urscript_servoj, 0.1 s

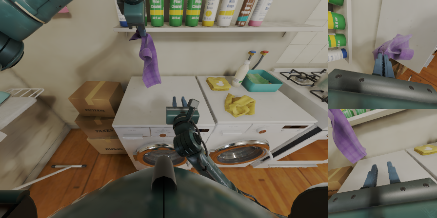R joints 8 8 -44 130 -46 -65 43, 467 -63 1057, 100 1 -8, 1 -100 -1, 26. L joints 110 21 -75 82 69 -93 -33, 589 77 1280, 67 0 -75, -75 1 -67, 3. Torso joints 428. Base. Head 0 45. Camera 111 0 1358, 71 0 -71, 0 -100 0
servoj([0.1455, 0.1366, -0.7741, 2.2639, -0.8026, -1.1417, 0.7552]) # right
rq_move(194) # right
servoj([1.9246, 0.3615, -1.3163, 1.4259, 1.2076, -1.6294, -0.5741]) # left
rq_move(248) # left
set_torso([0.428])
set_base([0.000, 0.000, 0.0000])
set_head([-0.0004, 0.7844])

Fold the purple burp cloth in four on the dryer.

servoj([1.9246, 0.3617, -1.3165, 1.4261, 1.2074, -1.6290, -0.5756]) # left
rq_move(255) # left
